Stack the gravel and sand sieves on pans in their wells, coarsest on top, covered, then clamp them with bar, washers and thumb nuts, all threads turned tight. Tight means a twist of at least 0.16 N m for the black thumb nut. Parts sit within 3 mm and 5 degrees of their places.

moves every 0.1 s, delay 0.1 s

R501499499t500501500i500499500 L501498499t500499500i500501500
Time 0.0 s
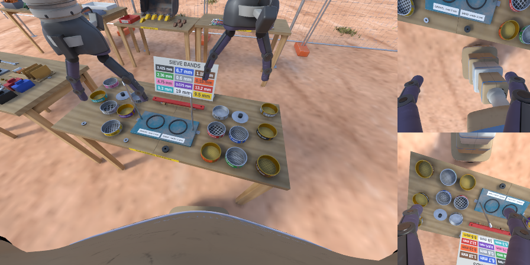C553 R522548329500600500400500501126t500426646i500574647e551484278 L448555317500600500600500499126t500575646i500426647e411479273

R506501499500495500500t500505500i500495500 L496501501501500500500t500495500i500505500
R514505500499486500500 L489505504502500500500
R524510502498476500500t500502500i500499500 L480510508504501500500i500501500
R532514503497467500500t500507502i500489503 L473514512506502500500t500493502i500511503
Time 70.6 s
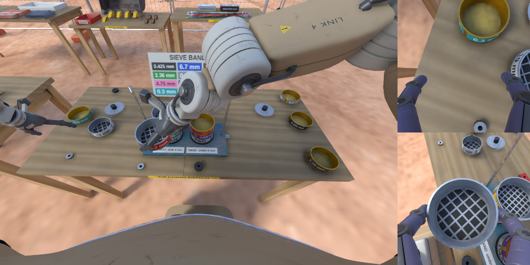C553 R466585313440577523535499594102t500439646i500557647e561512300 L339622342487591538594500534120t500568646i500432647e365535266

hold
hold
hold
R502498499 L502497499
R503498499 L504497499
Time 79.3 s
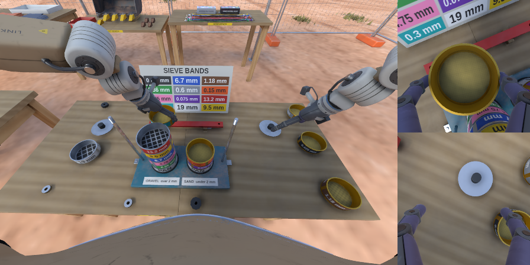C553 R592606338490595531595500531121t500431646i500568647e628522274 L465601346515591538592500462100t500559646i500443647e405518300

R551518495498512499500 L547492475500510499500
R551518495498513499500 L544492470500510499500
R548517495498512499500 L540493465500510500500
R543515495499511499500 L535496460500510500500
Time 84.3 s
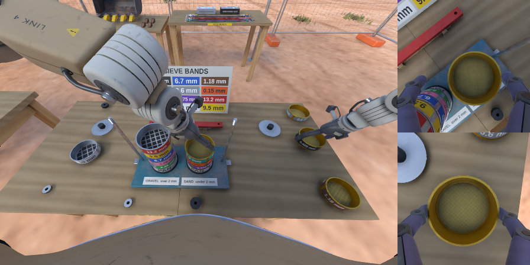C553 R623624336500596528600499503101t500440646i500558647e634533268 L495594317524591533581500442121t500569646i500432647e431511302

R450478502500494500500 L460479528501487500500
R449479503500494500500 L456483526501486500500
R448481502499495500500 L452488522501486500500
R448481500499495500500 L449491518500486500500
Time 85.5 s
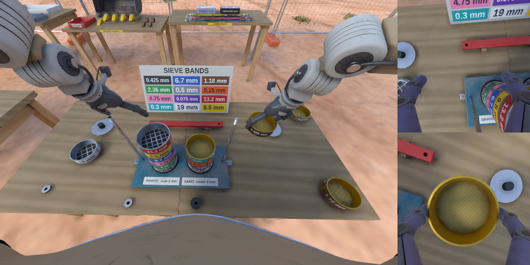C553 R559601337494596527596499528101t500440646i500558647e609516291 L433587334502591541600499498121t500569646i500432647e387508285

R448482496500494501500 L449517496500484501500e478512485
R448484494500494500500 L450520495500483501500e478517486
R448485492500494500500 L452523492500483500500e480521487
R449487489500494500500 L454524490500483500500e481524487
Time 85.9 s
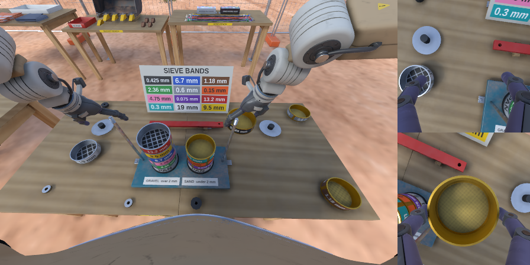C553 R537595335491596526593499536101t500440646i500558647e592510297 L411596333492592540598500521121t500569646i500432647e377513277

R450488485500495501500 L456526488500483501500e482526487
R452490481500495501500 L457527487500484501500
R455493475500494501500 L459528486501484501500
R459495469500494500500 L460528485501484501500
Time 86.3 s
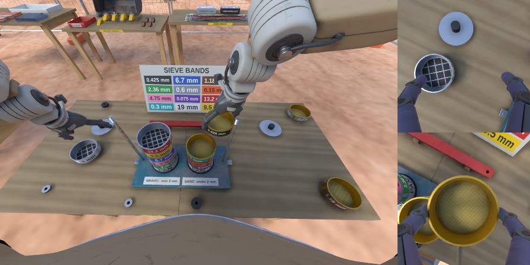C553 R515590328489596525590499543101t500440646i500558647e575507299 L392608328483592536590499544121t500569646i500432647e369523270

R469499467500496500500 L466526486500486501500
R479502469500497501500 L472520489500489500500
R487503474 L479515491500491500500
R494502481500498500500 L486509493501494501500e496512494
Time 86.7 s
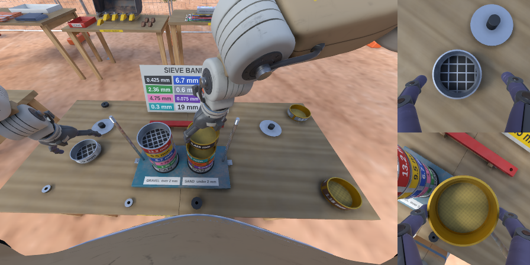C553 R503591315487596524587499549101t500440646i500558647e564506298 L378619323476592532580500561121t500569646i500432647e364531263

R498500489500499500500 L493504496501497501500e498509499
R500499495 Le499506500
hold
L502498499500500500500
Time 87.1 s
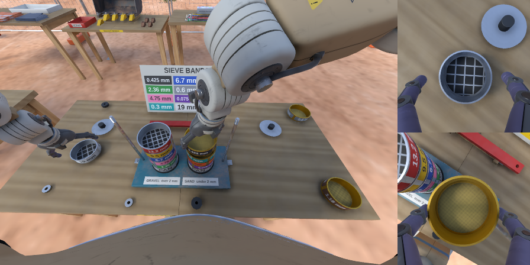C553 R502592312487596524587499549101t500440646i500558647e561506298 L375622322474591532577500564121t500569646i500432647e363534261

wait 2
R502498499 L502497499
R503498499 L503497499
R503499499
hold
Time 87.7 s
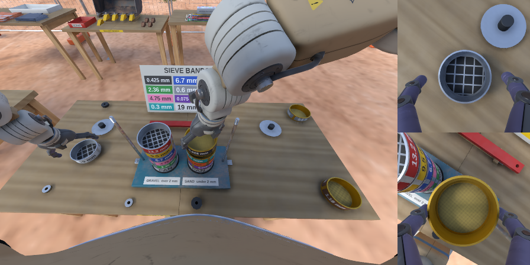C553 R502592312487596524587499549101t500440646i500558647e561506298 L375622322474591532577500564121t500569646i500432647e363534262

hold
hold
R501502499 L501509499
R502506499 L501519500
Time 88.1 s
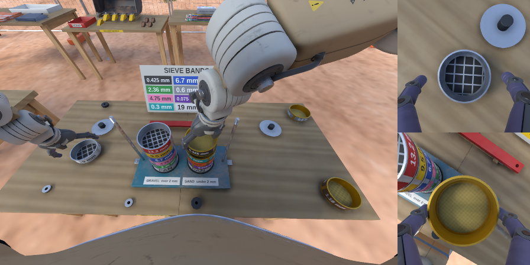C553 R502592312487596524587499549101t500440646i500558647e562506298 L375622322474591532577500564121t500569646i500432647e363535262

R501507499 L502520500
R501507499 L501515499e502510504
R501506498 L501510499e502508503
R501505498 L501506499e500507502
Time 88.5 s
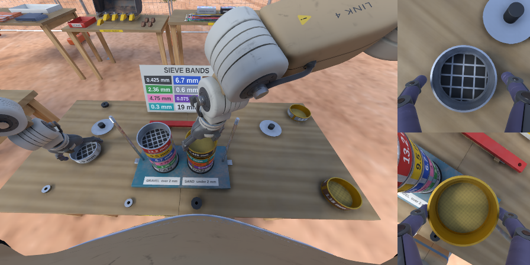C553 R502596312487596524587499549101t500440646i500558647e561508299 L375630322474591531577500564121t500569646i500432647e364537264

R501503499 L502502499e501504503
R501503499
R501501499
hold
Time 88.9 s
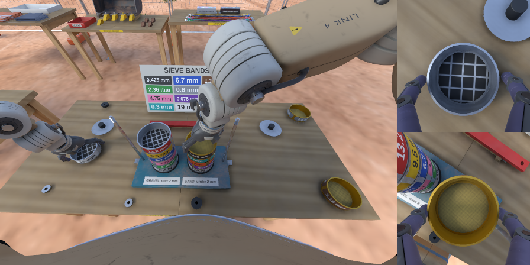C553 R502598312487596524587499549101t500440646i500558647e561510300 L375632322474591532577500564121t500569646i500432647e364539264

hold
Rt500515501i500476501 Lt500494500i500505500
Rt500505501i500492501
Rt500499500i500501500 Li500505500
Rt500497500i500503500 Lt500498500i500505500
Rt500495500i500505500 Li500505500
Rt500492500i500509500 Lt500498500i500505500
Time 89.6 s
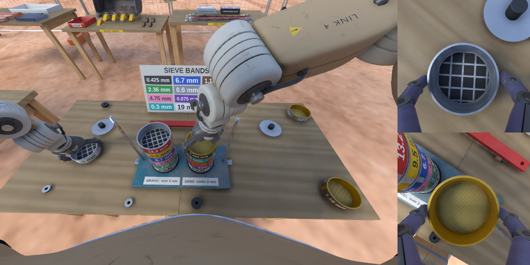C553 R502598312487596524587499549106t500438646i500560647e561510300 L375632322474591532577500564108t500563646i500438647e364539264

Rt500495500i500507500 Lt500497500i500499500
Ri500503500 Lt500498501i500504501
Lt500491502i500516502
Lt500484502i500529501
Lt500481501i500531499
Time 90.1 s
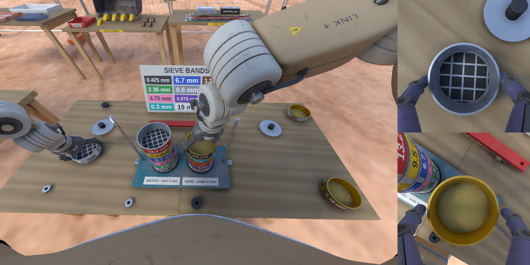C553 R502598312487596524587499549120t500431646i500568647e561510300 L375632322474591532577500564103t500561647i500442647e364539264

Lt500480501i500530499
Li500530499
R502498499 L501496499
R502490501500501500500 L502491499
R504482504 L505483500
R510477514499503500500 L511475501
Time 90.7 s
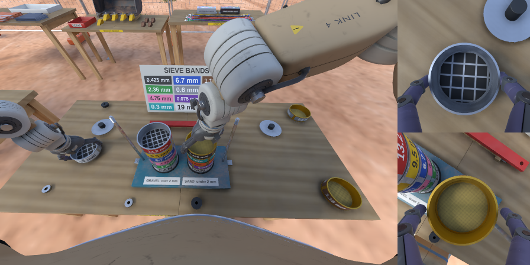C553 R502597312487596524587499549120t500431646i500568647e561509299 L375631322474591532577500564101t500560647i500443647e364538264

R517477524499505500500e512487495 L518468503
R525482532499506500500e515486494 L528463506
R532487538500507500500 L537459508500501500500e519476530
R538495537501507500500 L542459507e526466533
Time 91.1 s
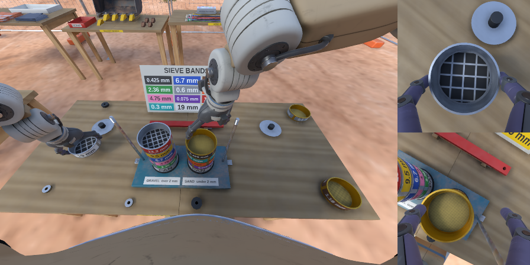C553 R509589322489597523590499544120t500431646i500568647e567503297 L383619324474591532577499564101t500560647i500443647e366534268

R542501533502506500500 L543460506e530458530
R545505530502507501500 L544460504e537453527
R546507526503507501500 L544461503499501500500e540454522
R548509523503507500500 L544460502e542455515
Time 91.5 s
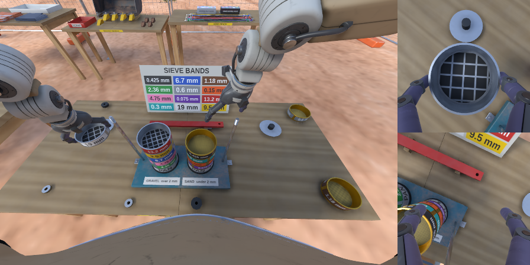C553 R525589337491596525594500534120t500431646i500568647e579504297 L400603327475591533578499563101t500560647i500443647e378516279

R548510520504506501500 L543461502500501500500e541461510
R550512520504506501500e535520498 L544461502500501500500e544463506
R549512519504506500500 L545463503499501500500e542469503
R549513519504507500500 L546463505e542474502
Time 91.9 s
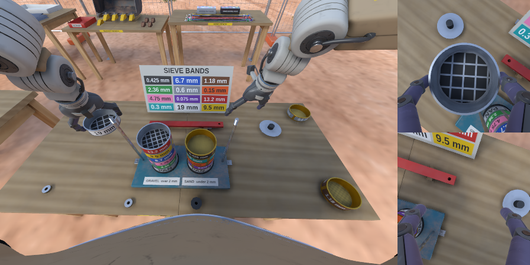C553 R545594347492595531597500526120t500431646i500568647e594510296 L418587328474591533579500562101t500560647i500443647e395498283

R549513519505506501500 L545464505500501500500e543475498
R548513519505506501500 L546465504500502500500e544478496
R549513519505507500500 L548468502e543485498
R548513519505507500500 L550475497e544490499
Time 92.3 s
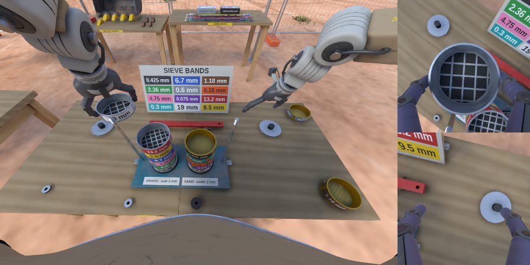C553 R566600356494593537599500516120t500431646i500568647e606516293 L437573331475591533580500560101t500560647i500443647e413486281

R548514519505507500500 L550483490e546489494
R547513518506506500500 L542499478500499499500e538494495
R547512517506506500500 L534514467500498499500
R547512517506507500500 L521521465500497499500
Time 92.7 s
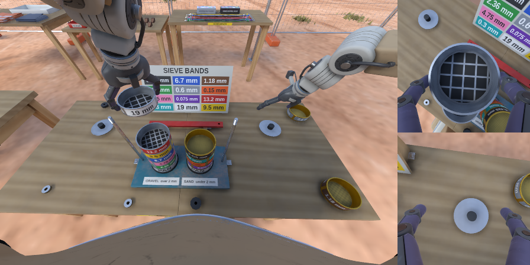C553 R587606365498590543600499507120t500431646i500568647e613522290 L457566327475591533580500561101t500560647i500443647e431481278

R547513517507507500500 L510522468500497499500
R548514516508507499500 L504518475
R547513515508507499500 L501512483500499500500
R549513515508508499500 L500506490
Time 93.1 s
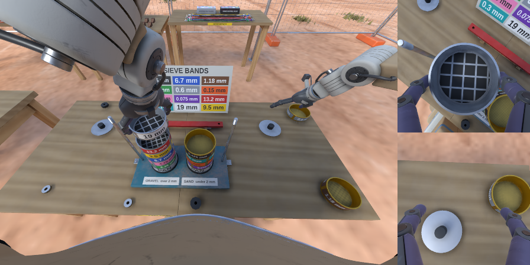C553 R607613373502586551600499497120t500431646i500568647e618529287 L464575314474591532577499563101t500560647i500443647e436482280

R547513514508507499500
R540511511507506499500 L499499499499500500500
R535510509507506499500 L498498499
R525506507505504499500
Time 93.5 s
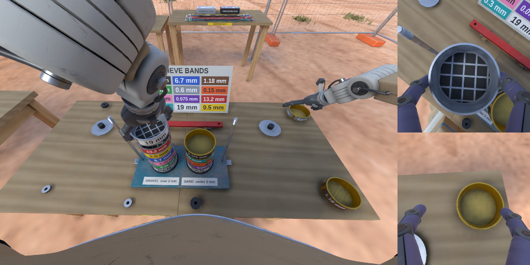C553 R628619380509580559599499486120t500431646i500568647e619537287 L464577312474591532577500564101t500560647i500443647e437483281

R517504504504503499500
R507501502
hold
hold
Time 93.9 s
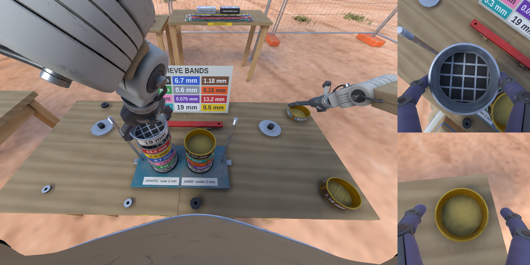C553 R637622382512577563598499482120t500431646i500568647e618542288 L464577312474591532577500564101t500560647i500443647e437483281

R498497498
hold
hold
R498497498 L498499499
R496496498 L497499499
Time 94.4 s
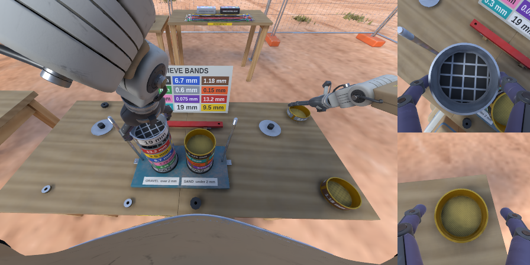C553 R637622383512577563598499482120t500431646i500568647e619542288 L464577312474591532577500564101t500560647i500443647e437483281

hold
hold
hold
R499510498 L499503498
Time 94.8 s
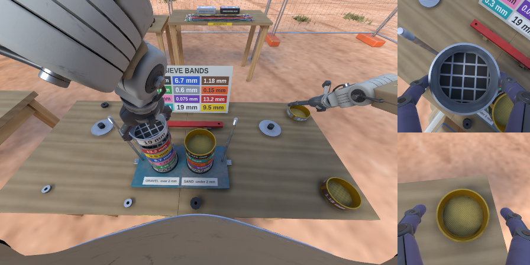C553 R636621383512577563598499482120t500431646i500568647e619542288 L464578312474591532577500564101t500560647i500443647e437483281

R499520499 L498508498
R499521499 L498509499
R499515499 L499507499
R499510497 L499506498
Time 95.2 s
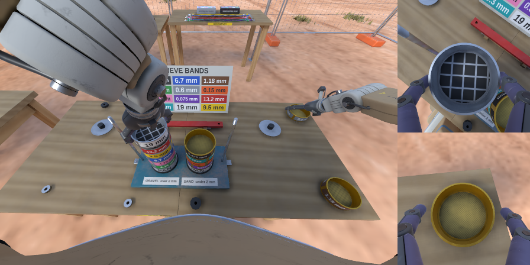C553 R636629383512577563598499482120t500431646i500568647e616547289 L463581312474591532577500564101t500560647i500443647e438484282

R498506497 L499505498
hold
R499499498
L499499499
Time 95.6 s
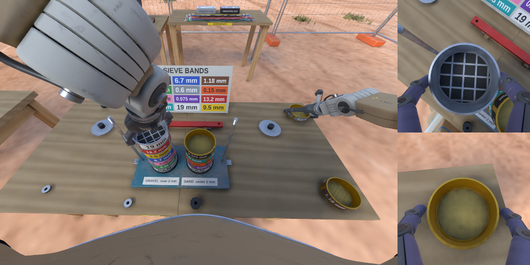C553 R636632383512577563598499482120t500431646i500568647e615550290 L464583312474591532577500564101t500560647i500443647e438486284

hold
Rt500505500i500496500 Lt500486501i500523500
Lt500495501i500508501
Ri500496500 Lt500501500i500499500
Rt500502500i500497500 Lt500503500i500497500
Rt500502500i500497500 Lt500505500i500495500
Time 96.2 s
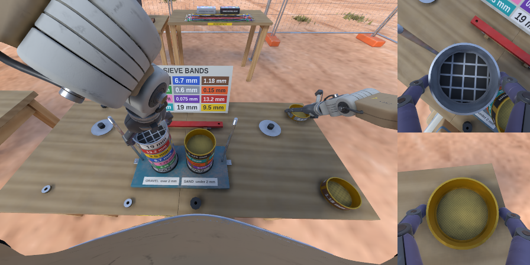C553 R636633383512577563598499482110t500436646i500563647e615550290 L464583312474591532577500564106t500562646i500440647e438486284

Rt500502500i500497500 Lt500508500i500491500
Rt500503500i500497500 Lt500505500i500493500
Rt500498500i500497500
Ri500501500
Rt500506501i500491501
Rt500516501i500479501
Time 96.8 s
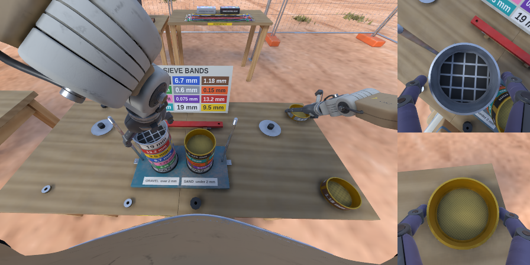C553 R636632383512577563598499482107t500436646i500560647e615550290 L464583312474591532577500564121t500569646i500432647e438486284

Rt500522501i500470500
hold
Ri500469499
R498496498 L499497499
R496490498 L497490499
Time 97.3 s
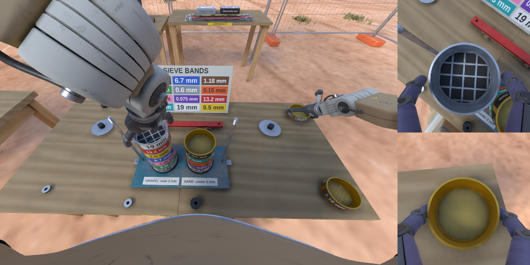C553 R636632383512577563598499482101t500441647i500558647e615550290 L464583312474591532577500564121t500569646i500432647e438486284

R493484497500498500500 L493482500
R486477494500496500500 L482477503500499499500
R477473492500494500500 L471478506500498499500e472492492
R466471490500492500500 L459487512499498499500e466497496
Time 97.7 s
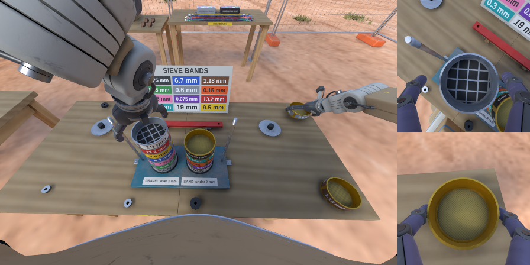C553 R632626382510577563599499486101t500440647i500558647e618545288 L458576313474591531576500564121t500569646i500432647e433483281

R458471488500491500500 L452498517499498500500
R454473487500491500500 L451508521499498500500
R452475486500491500500 L453514523
R451476485500491501500 L456518525500499500500
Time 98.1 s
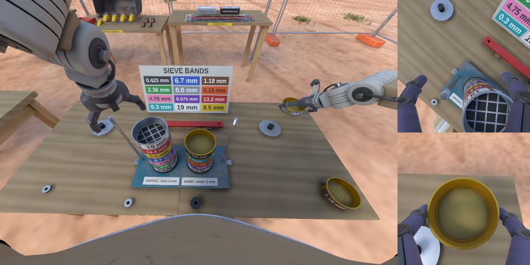C553 R615615377502577564600499498101t500440647i500558647e624536283 L439577321474592529575500567121t500569646i500432647e417483280

R452476484500491501500 L458520526
R452476483499490500500e496485502 L458523526501499499500
R451476483499490500500e494486504 L458525526
R450477482499491500500e493487505 L458527526501500500500e473534513
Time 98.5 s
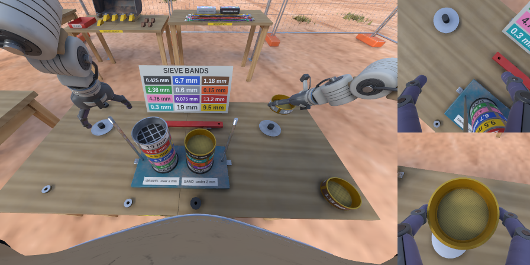C553 R595606370493577564599499512101t500440647i500558647e625529281 L422586332475593528574500568121t500569646i500432647e403492284

R451477482500491501500e491487506 L459528525e471541513
R453477482500491501500 L460528523501501500500e473542510
R453478481500492500500 L460529523e477540507
R452478480499492500500 L460529523502501501500e480540505
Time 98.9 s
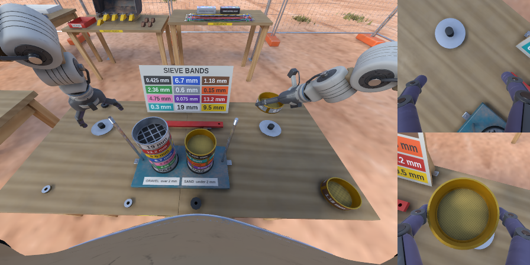C553 R574597363485576563597499524101t500440647i500558647e622523282 L404599342475593527574500567121t500569646i500432647e391507287

R453479480499492500500 L461529523502502501500e483541504
R453478479500492500500 L460529522502502501500e484543502
R454479479500492500500 L461528521503502501500e489538502
R454480478499493501500 L465526518e494531502
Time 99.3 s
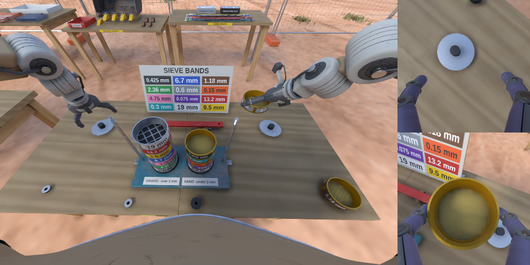C553 R554588354478577561594499535101t500440647i500558647e616515285 L387612352475593528576500566121t500569646i500432647e383523288

R454481477499493501500 L472521515503501501500e499524504
R455481475500493500500 L480515512502501501500
R456483474500493500500 L487510508502501501500
R455483472500493500500 L494504504
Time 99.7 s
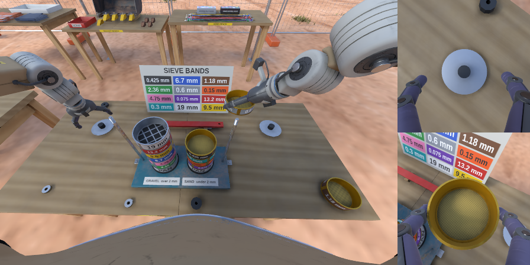C553 R535581344472577558590499544101t500440647i500558647e605507289 L376621358474592530576500564121t500569646i500432647e382532289

R456485470500493500500
R458488468500493501500
R459492466500493501500
R463498463500493500500e464490503
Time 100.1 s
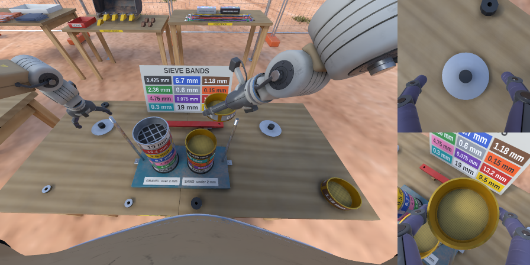C553 R516576331466577555585499553101t500440647i500558647e591499291 L375622359474591531577500564121t500569646i500432647e382533289

R466504461500493500500e463493502
R475511463500493500500e468499504
R485516469500494501500e474505506
R494516478500496501500
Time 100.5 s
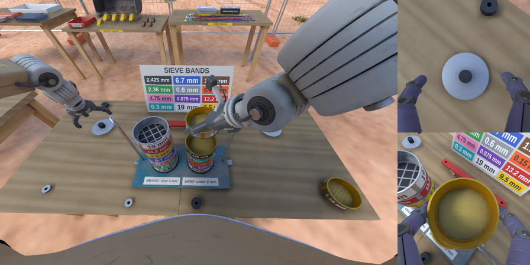C553 R503580316462577551579499561101t500440647i500558647e575495291 L375622359474591532577500564121t500569646i500432647e382533289

R499513485499498500500
R500507492
R501501496500499500500
hold
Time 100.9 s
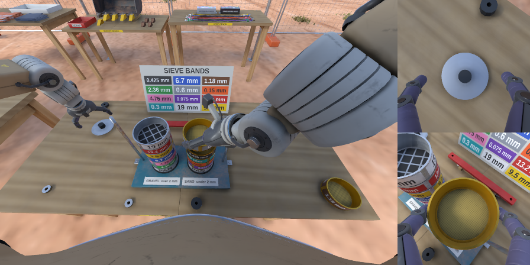C553 R502585311460577550577499563101t500440647i500558647e569497293 L375622359474591532577500564121t500569646i500432647e382533289

hold
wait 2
R502499499 L502498499
R503499500 L503497499
hold
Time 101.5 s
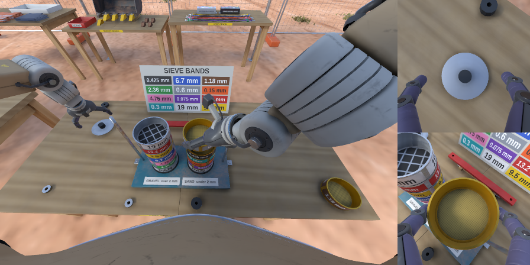C553 R502585311460577550577499564101t500440647i500558647e570497293 L375622359474591532577500564121t500569646i500432647e382533289

hold
L501498498
hold
R501500498 L501502499t500491500i500509500
R501503498 L501513499t500488500i500511500
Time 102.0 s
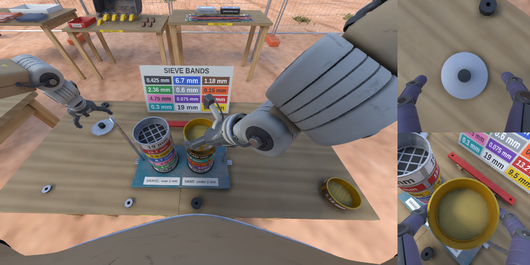C553 R502585311460577550577499564101t500440647i500558647e570497293 L375622359474591532577500564121t500569646i500432647e382533289

R502506498 L500522499t500490499i500510499
R502508498 L500521499t500494499i500510499
R501507498 L501514499t500496500i500511500
R501505498 L502510498t500495500i500512500
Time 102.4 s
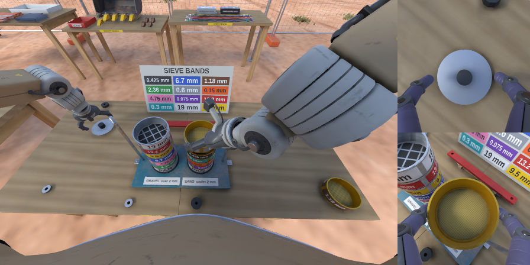C553 R503588311460577550577499564101t500440647i500558647e569499294 L375630359474591531577500564095t500556646i500445647e383538290

R501504498 L501505498t500494500i500512500
R501504499 L501501498t500492500i500512500
R501503499 Lt500492500i500512500
Lt500492500i500506500
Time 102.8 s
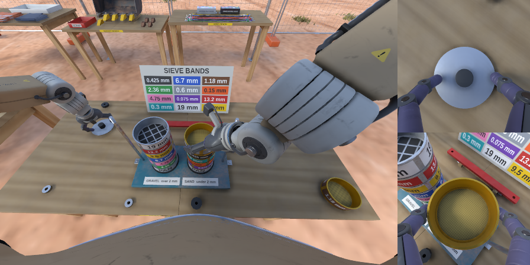C553 R503591311460577550577499564101t500440647i500558647e568501296 L375634359474591531577500564074t500549646i500459647e384540291

Lt500492500i500505500
R501498498 Lt500492500i500504500
Lt500499500i500503500
Lt500494499i500512498
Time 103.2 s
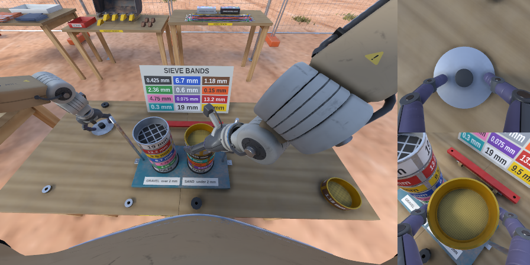C553 R503591311460577550577499564101t500440647i500558647e567502296 L375634359474591532577500564056t500539646i500467647e384540291

Lt500495500i500501500
hold
Lt500498500i500499500
Lt500498500i500498500
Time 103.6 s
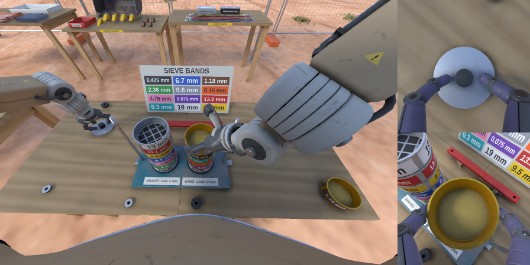C553 R503591311460577550577499564101t500440647i500558647e567502296 L375634359474591532577500564046t500534646i500471646e384540291

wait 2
Rt500514501i500478501 Lt500495500i500504500
R501498498500501500500t500504501i500494501 L501498499500501500500
Rt500499500i500501500 Lt500495500
Rt500497500i500503500 Lt500495500i500504500
Rt500495500i500505500 Lt500495500i500504500
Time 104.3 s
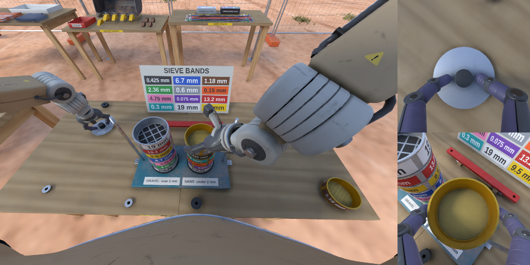C553 R503591311460577550578499563104t500439647i500559647e567501296 L375634359474591532577500563037t500527646i500473646e384540291

R501499499t500492500i500509500 Lt500496500i500504500
Rt500494500i500506500 Lt500496500i500504500
Rt500498500 Lt500496500i500504500
Lt500495500i500504500
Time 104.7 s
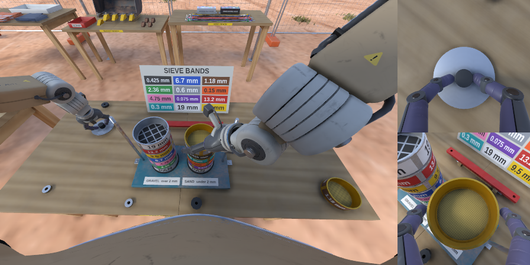C553 R503591311460577550578499563121t500431646i500568647e567501296 L375634359474591532577500563027t500521646i500478646e384540291

Lt500499500i500501500
Lt500492497i500512496
Lt500485493i500524490
Lt500479490i500531485
R501497499 L501496498t500480491i500530486
R501489501499500499500 L502490498i500530486
R502480504497501498500 L504483498500501500500
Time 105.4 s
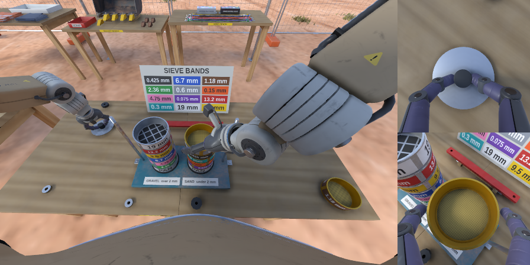C553 R503591311460577550578499563120t500432647i500568647e567501296 L375634359474591532577500563021t500518645i500480646e384540291

R506473513494504496500 L510475496500502500500
R511472523492506494500 L517468494500504500500
R521476531491508494500 L526462491500506500500
R532484535491510494500 L534460489500507500500
